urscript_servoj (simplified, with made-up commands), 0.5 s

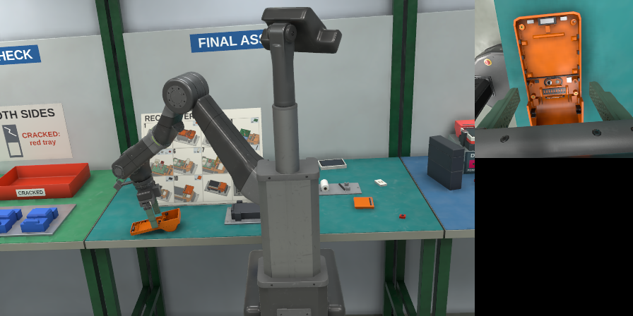R joints -68 49 77 -5 62 153, 333 458 43, 3 -16 -99, 99 13 0, 92. Torso joints 462. Base. Camera -1209 2 840, 93 10 -36, 7 -99 -7
servoj([-1.1901, 0.8524, 1.3461, -0.0957, 1.0866, 2.6789])
rq_move(42)
set_torso([0.462])
set_base([0.000, 0.000, 0.0000])

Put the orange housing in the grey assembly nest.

servoj([-1.1892, 0.8774, 1.3547, -0.0974, 1.0519, 2.6814])
